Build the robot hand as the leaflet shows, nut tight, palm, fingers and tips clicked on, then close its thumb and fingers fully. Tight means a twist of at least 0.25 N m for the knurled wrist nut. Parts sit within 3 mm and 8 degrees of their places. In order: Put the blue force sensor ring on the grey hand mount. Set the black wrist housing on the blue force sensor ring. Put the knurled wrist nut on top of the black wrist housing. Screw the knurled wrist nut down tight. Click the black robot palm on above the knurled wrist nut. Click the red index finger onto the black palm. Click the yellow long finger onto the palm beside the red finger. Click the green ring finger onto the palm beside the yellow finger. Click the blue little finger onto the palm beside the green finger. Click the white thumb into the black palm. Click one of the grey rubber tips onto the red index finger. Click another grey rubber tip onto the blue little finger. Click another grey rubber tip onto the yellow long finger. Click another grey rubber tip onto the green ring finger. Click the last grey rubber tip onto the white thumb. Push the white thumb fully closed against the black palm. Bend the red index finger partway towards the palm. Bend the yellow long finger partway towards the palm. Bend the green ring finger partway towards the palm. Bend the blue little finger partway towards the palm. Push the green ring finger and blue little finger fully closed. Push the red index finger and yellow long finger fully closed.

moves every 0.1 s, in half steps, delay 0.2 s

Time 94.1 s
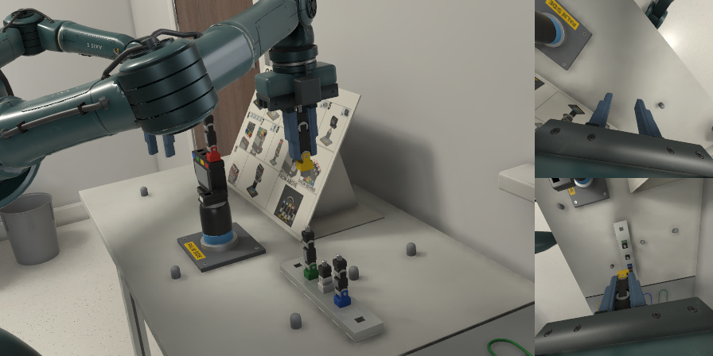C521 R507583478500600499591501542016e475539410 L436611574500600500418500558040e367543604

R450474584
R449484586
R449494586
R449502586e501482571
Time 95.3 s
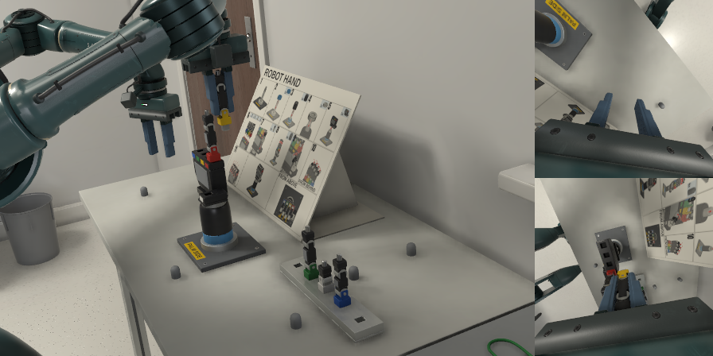C521 R475578527500600499591500542016e475527453 L436611574500600500418500558040e367543604

R475502487500498502500
hold
hold
hold
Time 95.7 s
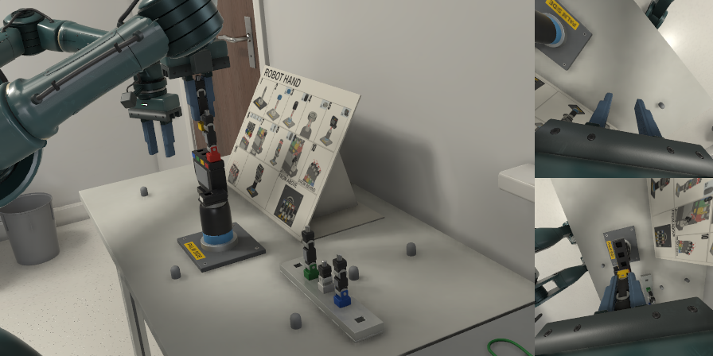C521 R466579525500600500590500543016e475526451 L436611574500600500418500558040e367543604

hold
R500522500
R500542500
R500546498
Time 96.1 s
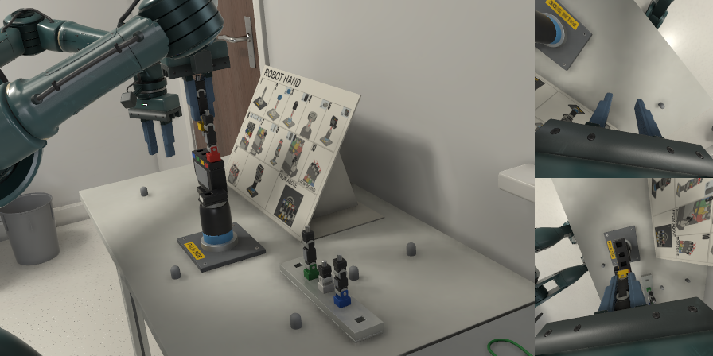C521 R467579525500600500590500543016e475526451 L436611574500600500418500558040e367543604

R500536500
R500530500
R500528500
R500516500
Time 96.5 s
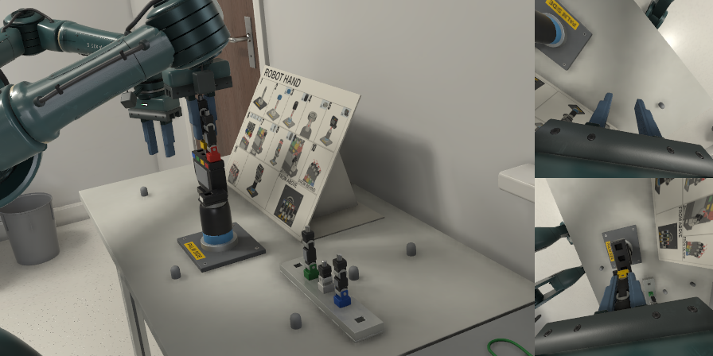C521 R467588525500600500590500543016e476530451 L436611574500600500418500558040e367543604

R500512498
hold
hold
R500508498
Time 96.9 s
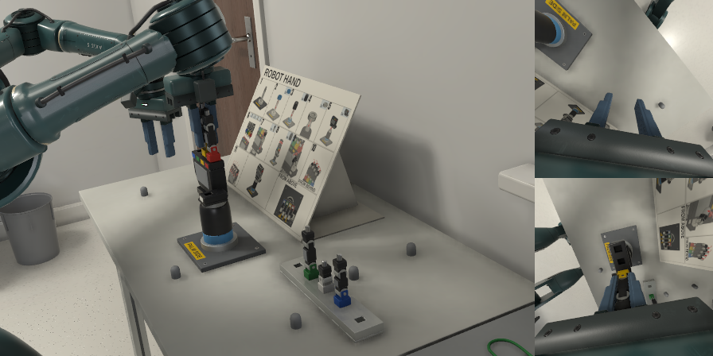C521 R467591525500600500590500543016e477532451 L436611574500600500418500558040e367543604

R500516498
R499520496
R499526496
R499526494
R499526494498500502500
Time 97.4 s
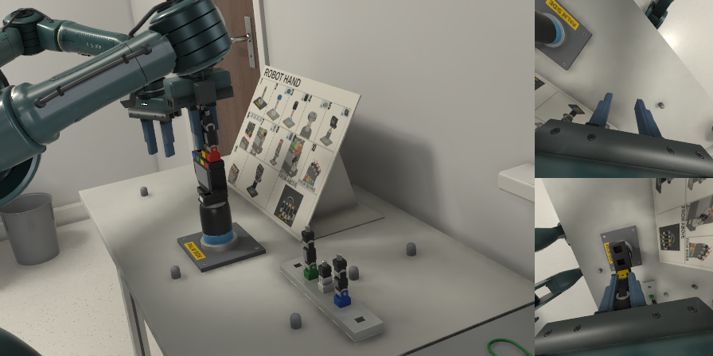C521 R467592525500600501590499543017e477532451 L435611574500600500418500558040e367543604

hold
hold
R499510494
R499496494
R499492494
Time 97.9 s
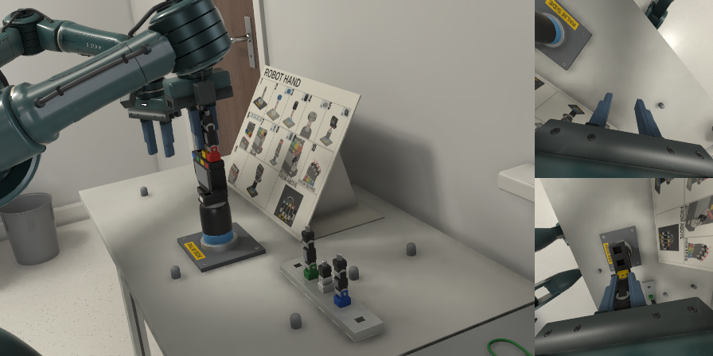C521 R467592526501600501590498543016e477532451 L435611574500600500418500558040e367543604

Re496488499
hold
hold
R499498494500500500526
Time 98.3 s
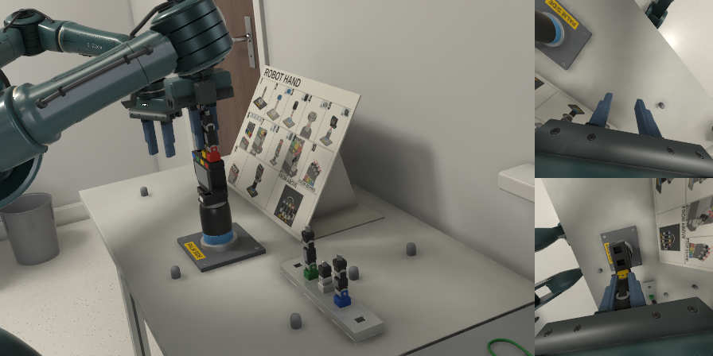C521 R467592526500600500590500543016e477532451 L436611574500600500418500558040e367543604

R499502494
R499502496
hold
hold
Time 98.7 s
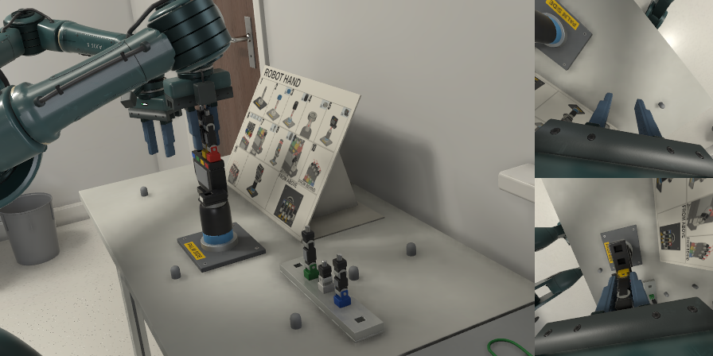C521 R466592525500600500590499543022e477531451 L436611574500600500418500558040e367543604

hold
hold
hold
R503478493
R507458484
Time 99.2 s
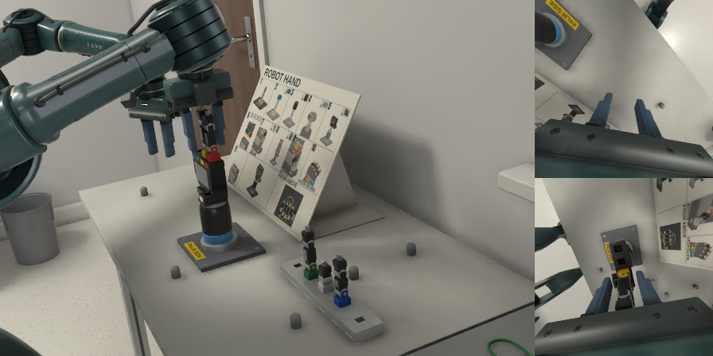C521 R466592525500600500590500543042e477531451 L436611574500600500418500558040e367543604

R513464473
R515482466
R516494470
R515500474
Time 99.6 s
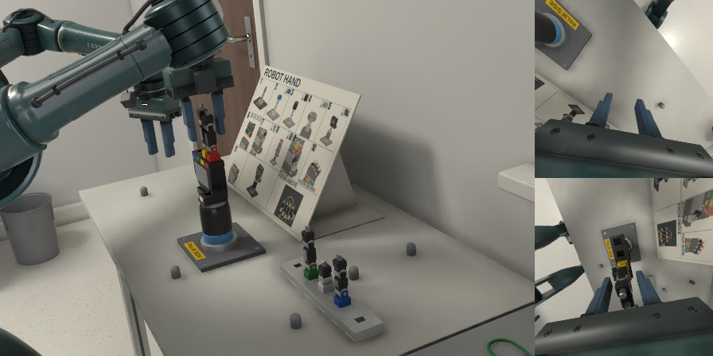C521 R468586522500600501590500543042e476529447 L436611574500600500418500558040e367543604

R523506464498500500500
R536514449
R549530443
R560544444
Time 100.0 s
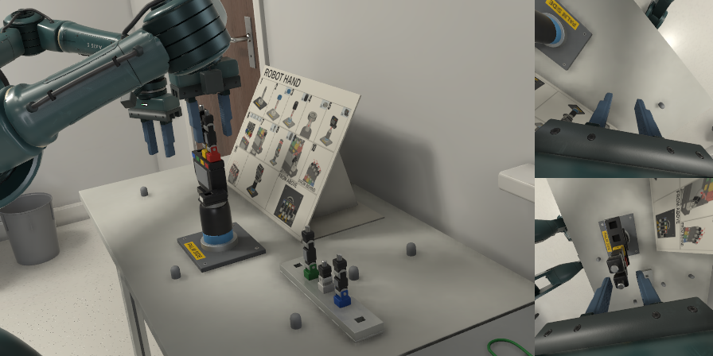C521 R472586515500600500590500543042e477530440 L436611574500600500418500558040e367543604

R566552445
R568554445e502530451
R568552447e499526457
R568554447e498526464
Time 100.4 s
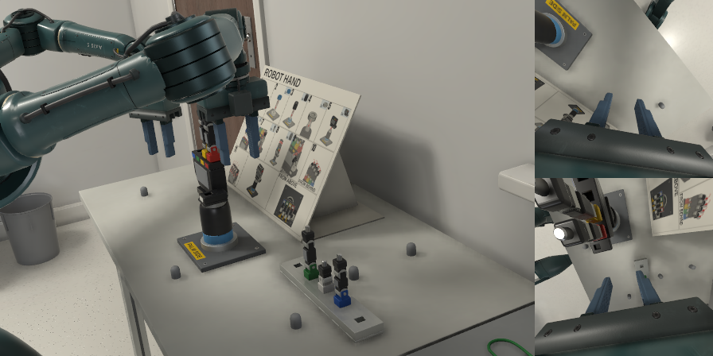C521 R484595502500600500590500543042e479537428 L436611574500600500418500558040e367543604

R566554447
R563550450
R551540459
R538530469
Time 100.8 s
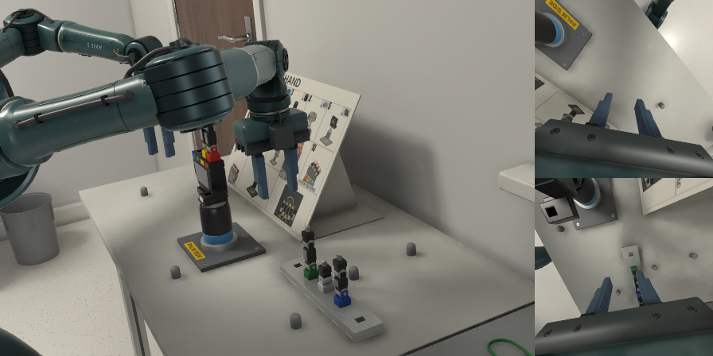C521 R499606491499600500591500543042e479543419 L436611574500600500418500558040e367543604

R521516483
R507506494
R500500500
hold
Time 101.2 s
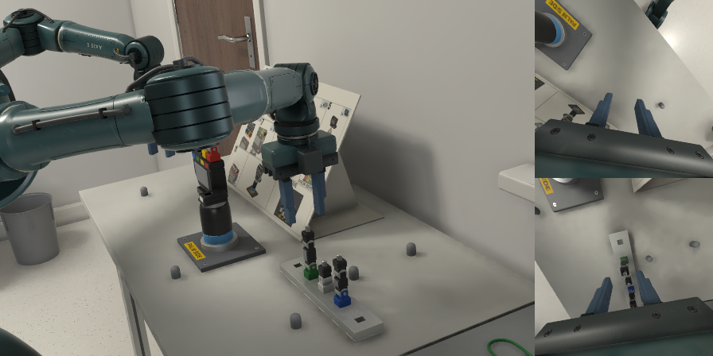C521 R508613484499600500591500542042e478547416 L436611574500600500418500558040e367543604

hold
R498520500500500500489
R498542502
R498554502
R500556502
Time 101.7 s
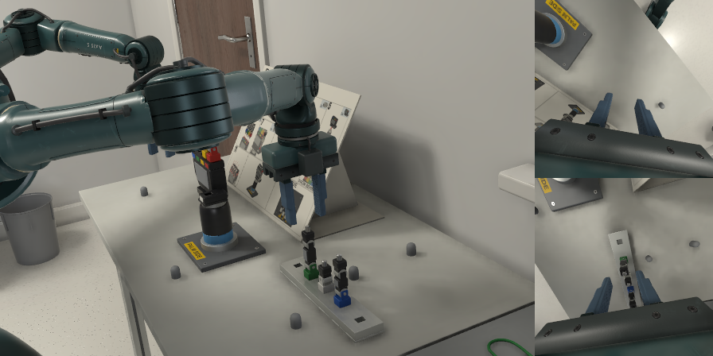C521 R507615484500600500591500542040e478547416 L436611574500600500418500558040e367543604

R498558500
R498556500
R500550500500502500500
R500542500e502510508
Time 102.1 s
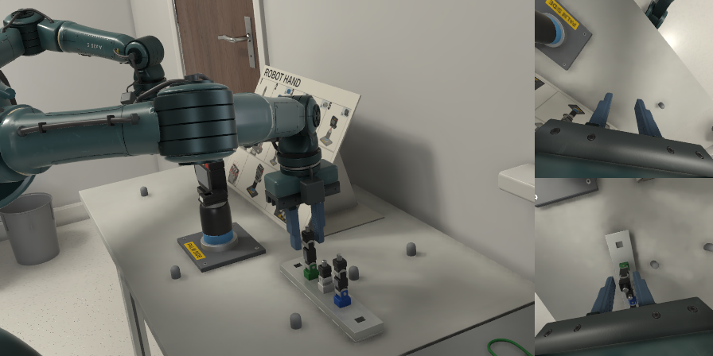C521 R507627484500600500591500542031e479552418 L436611574500600500418500558040e367543604

R498524500e501502506 Le498496500
R500506500
hold
R500502500500500500476
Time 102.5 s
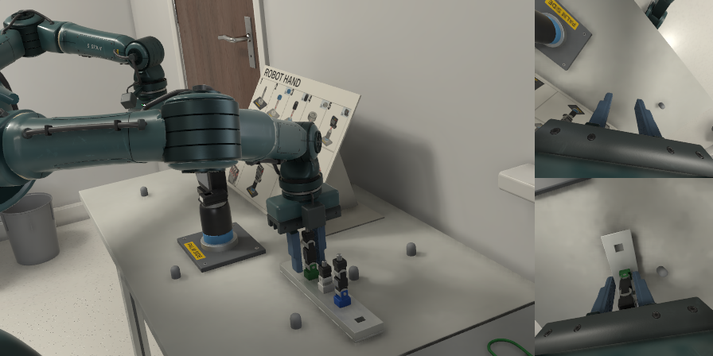C521 R507636485499600500591501542031e480555420 L436611574500600500418500558040e367543604

hold
hold
hold
R498500498
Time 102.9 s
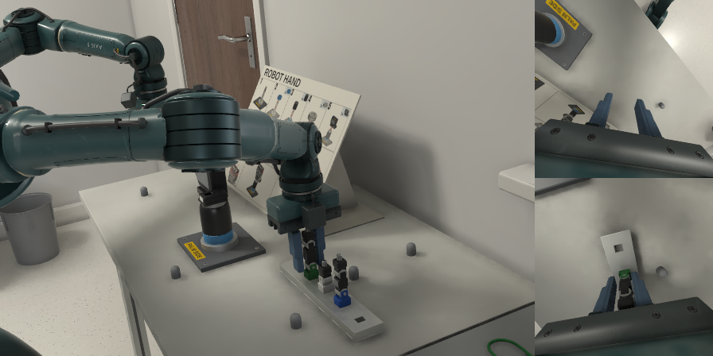C521 R507636485500600500591500541023e480555420 L436611574500600500418500558040e367543604

hold
hold
hold
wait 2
R498498498
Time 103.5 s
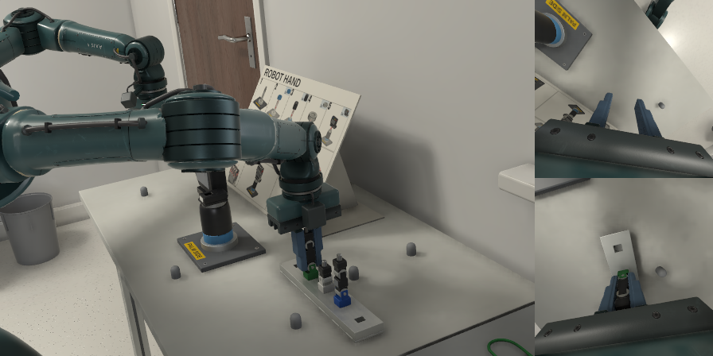C521 R507636485500600501591500541016e480555420 L436611574500600500418500558040e367543604

R498492498
R498470498
R498446498
R498434500
R500440500
R500464500
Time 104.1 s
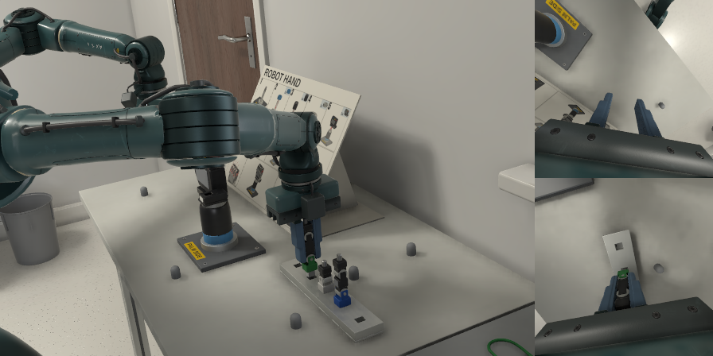C521 R507630484500600500591500542016e480553418 L436611574500600500418500558040e367543604

hold
hold
hold
hold
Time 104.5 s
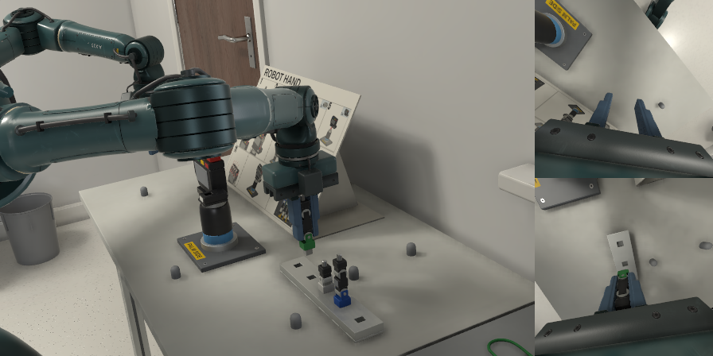C521 R507622484500600500591500542016e479550417 L436611574500600500418500558040e367543604

hold
R496480519
R490460541
R486442558
R482432569e506466556
R481428574e503462561
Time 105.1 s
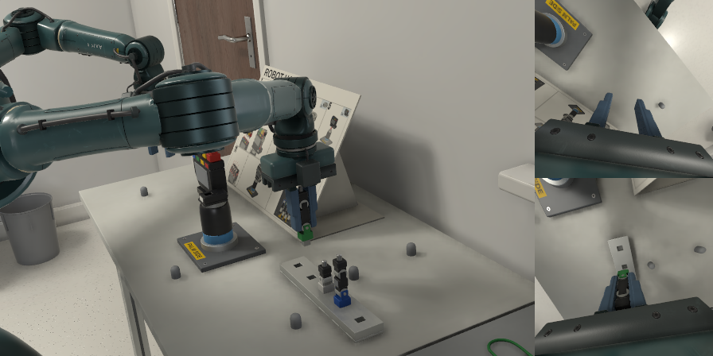C521 R506618489500600500591500542016e480548420 L436611574500600500418500558040e367543604

R477428574e499462562
R471430574
R464432573
R454440571
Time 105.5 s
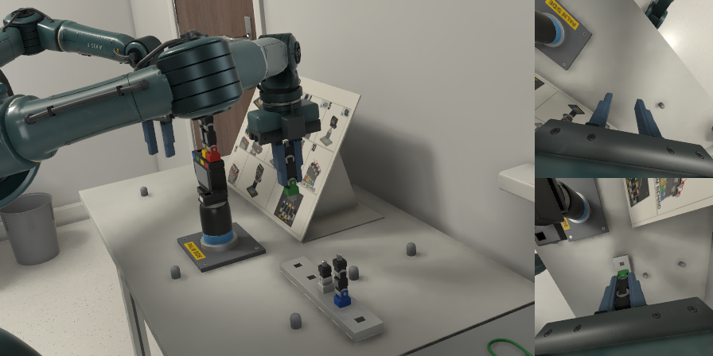C521 R502603504499600500591501542016e480541433 L436611574500600500418500558040e367543604

R445444571
R437450569500498500500
R432454564
R428458558
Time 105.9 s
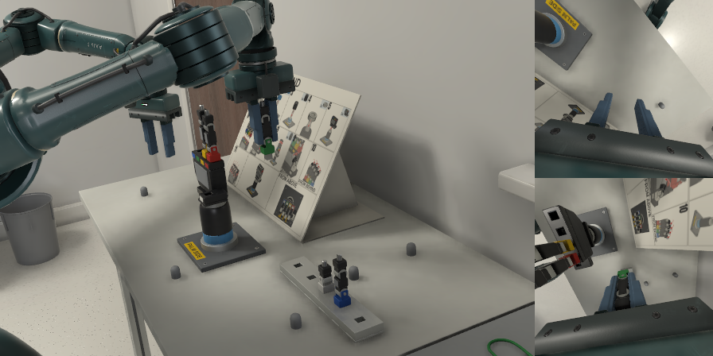C521 R492589520500600500591501542016e478534446 L436611574500600500418500558040e367543604

R429464550502500500500
R432476529
R438490505e491480504
R448498486e496482489
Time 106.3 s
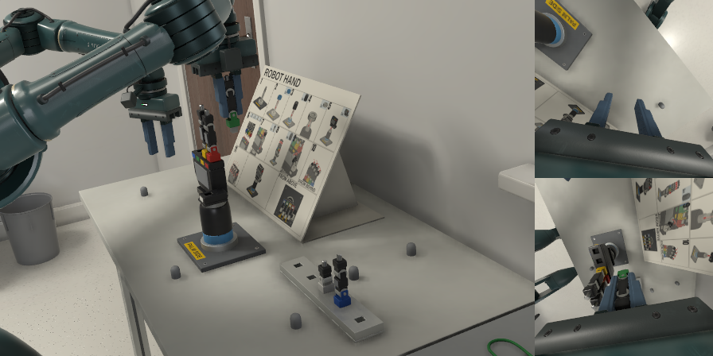C521 R477580532500600500590500543016e474529458 L436611574500600500418500558040e367543604

R457502479
R474504485
hold
hold
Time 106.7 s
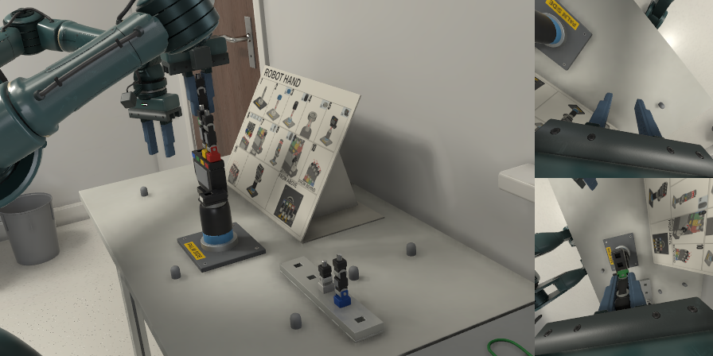C521 R465579531500600500590500543016e473526456 L436611574500600500418500558040e367543604

hold
hold
R500520500
R500542500
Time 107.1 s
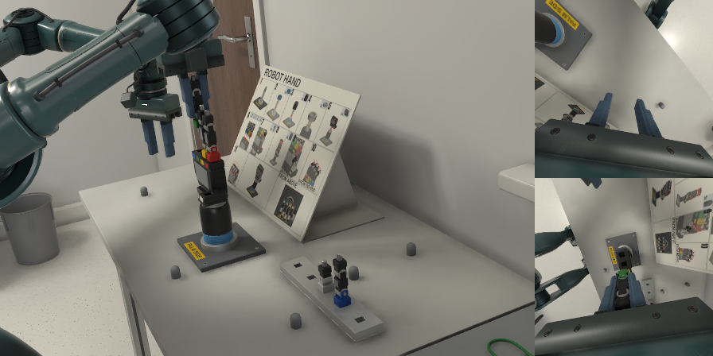C521 R464579530500600500590500543016e473526456 L436611574500600500418500558040e367543604

R500546500
R500538500
R498532500
R500528500
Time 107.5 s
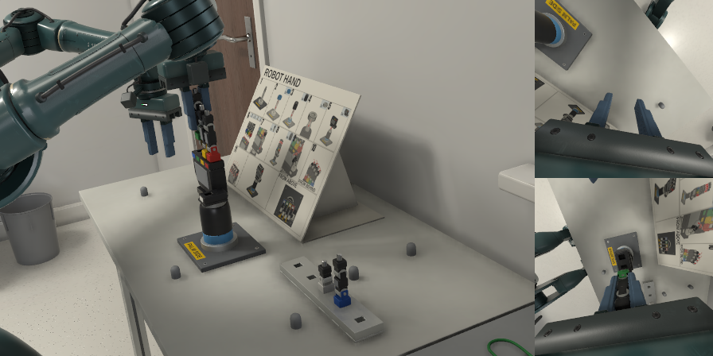C521 R464586530500600500590500543016e474529456 L436611574500600500418500558040e367543604

R500516500
hold
R498500498
hold
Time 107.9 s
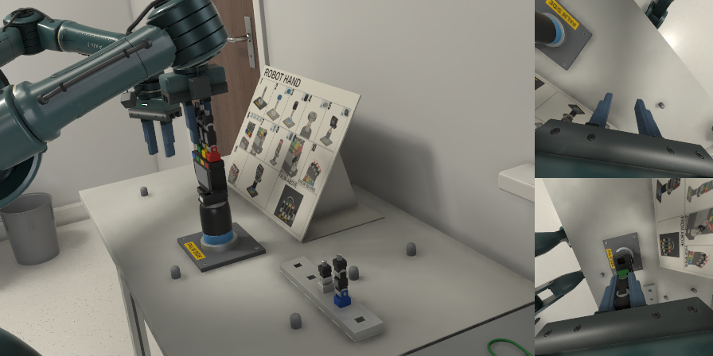C521 R464591531500600500591499543016e475531456 L436611574500600500418500558040e367543604

R498502498
R498508498
R498516498
R498520498
R498526498
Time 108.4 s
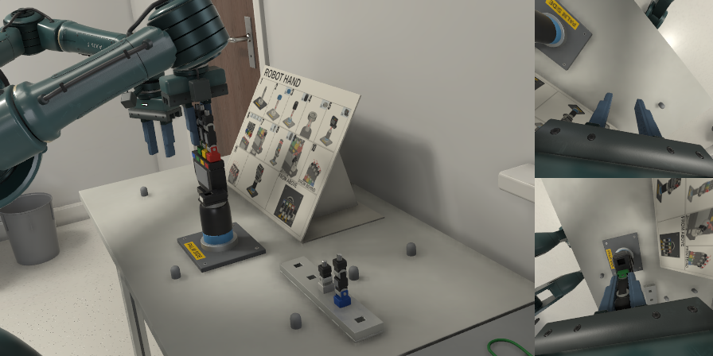C521 R464592531501600501591499542016e475532457 L436611574500600500418500558040e367543604

R497526497
hold
hold
R497510497
R497496497
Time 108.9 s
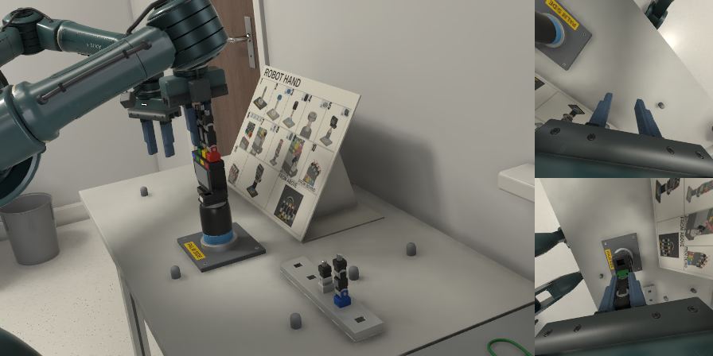C521 R464592531502600501591498542016e475532457 L435611574500600500418500558040e367543604

R497492497
hold
hold
hold
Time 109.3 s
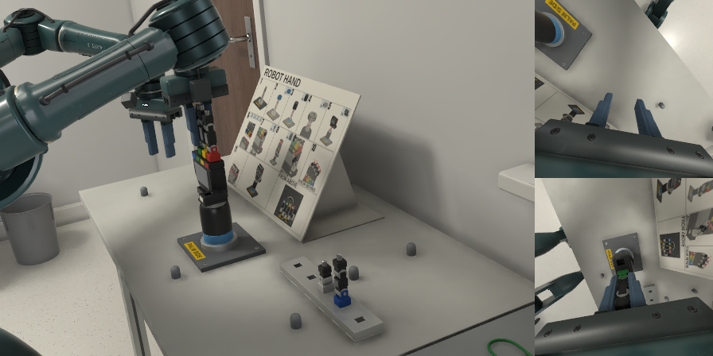C521 R464592531500600500591500542016e475532457 L436611574500600500418500558040e367543604

R497496497500500500526
R497502497
hold
hold
hold
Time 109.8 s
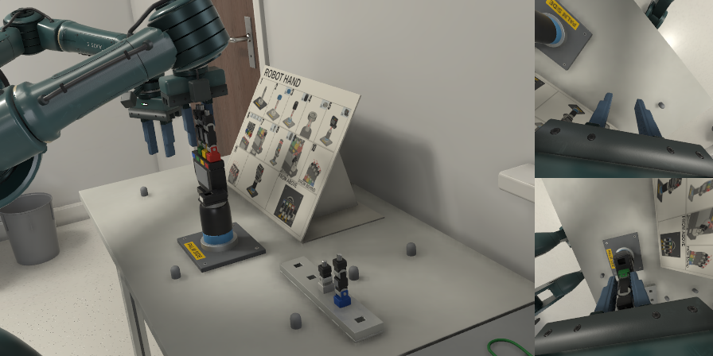C521 R464592530500600501591499542029e476532456 L436611574500600500418500558040e367543604

hold
hold
hold
R505478493
R510458479
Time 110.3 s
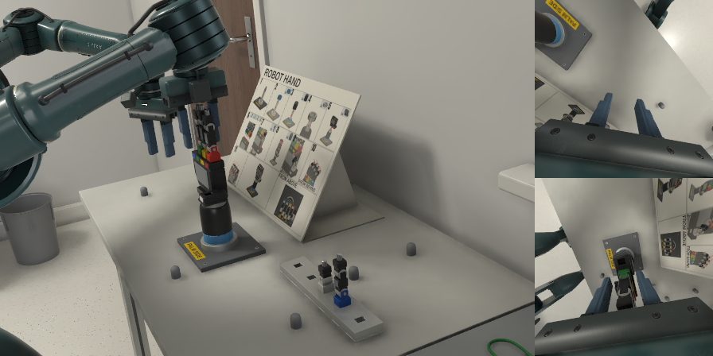C521 R464592530500600500591500542042e476532456 L436611574500600500418500558040e367543604

R521464455e503482454
R529482435e508494433
R537496425e509502425
R543504423498500500500
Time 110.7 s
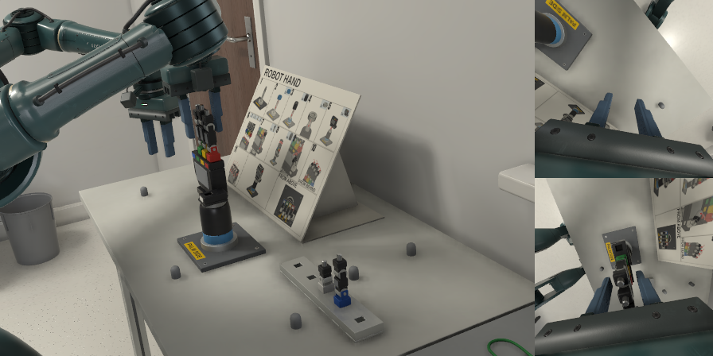C521 R466586525500600501591499542042e476529451 L436611574500600500418500558040e367543604

R549516424
R556530427
R562540428
R562542428
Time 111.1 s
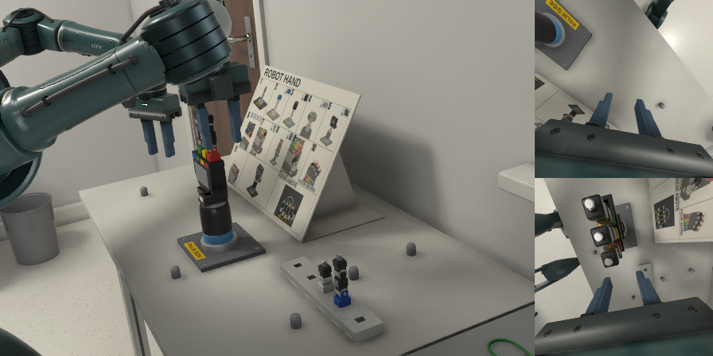C521 R477588507500600500590500543042e478532434 L436611574500600500418500558040e367543604

R562542428
R563542429e492526442
R565542429e489522449
R565542429
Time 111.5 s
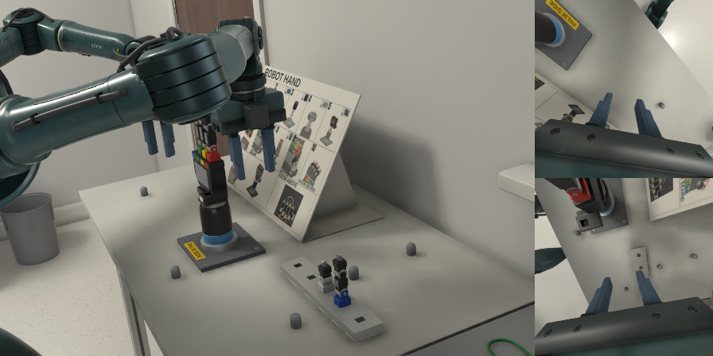C521 R490597491500600500590500543042e478539419 L436611574500600500418500558040e367543604

R564542427
R563540429
R561540430
R559540432
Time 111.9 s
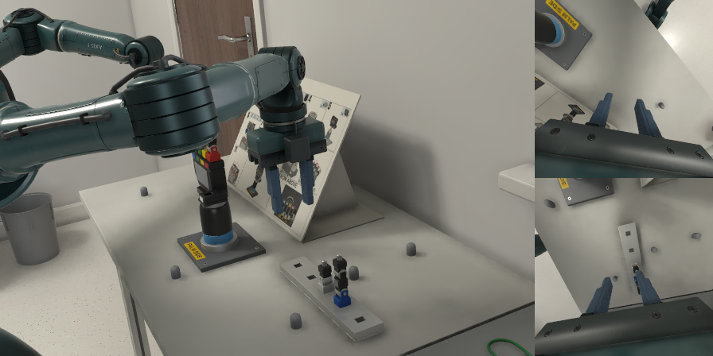C521 R505606476500600501591500542042e475545408 L436611574500600500418500558040e367543604

R550534445
R536524460
R518512480498500498500
R507502492
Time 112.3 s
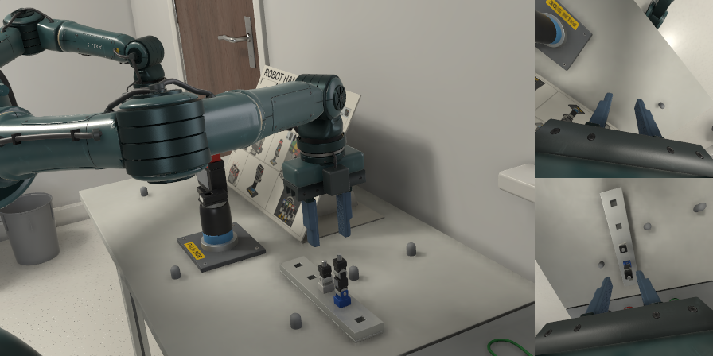C521 R516614463499600501591500542042e473550402 L436611574500600500418500558040e367543604

hold
R500500500
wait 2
R500526502500500500489e503502505
R500552502e506504511
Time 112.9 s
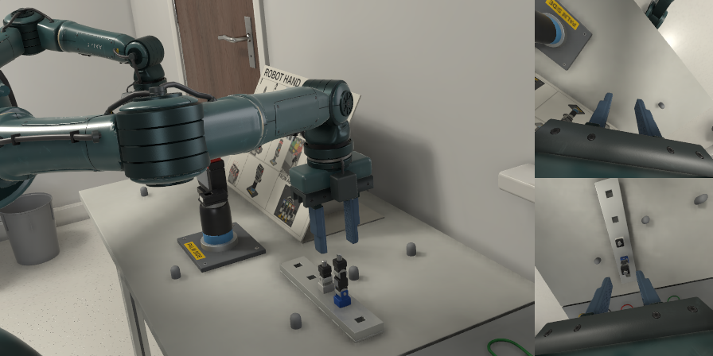C521 R518615461500600500591500542042e473551402 L436611574500600500418500558040e367543604

R500566502e506514509
R501568504e506520509
R499566504e506520511
R498556502e506518511
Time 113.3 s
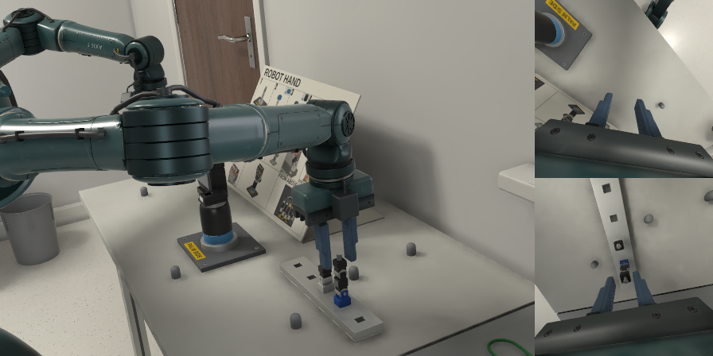C521 R518624461500600500591500542031e474552403 L436611574500600500418500558040e367543604

R500532500e504506507
Re500502500
hold
R500500500500502502476
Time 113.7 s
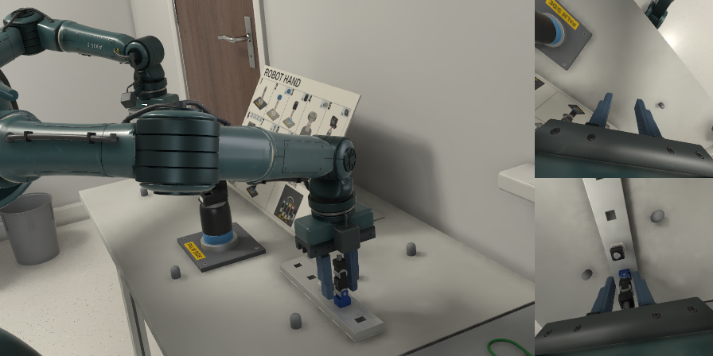C521 R518636462500600500591500542031e475555406 L436611574500600500418500558040e367542604

hold
R500500500500500500500
hold
hold
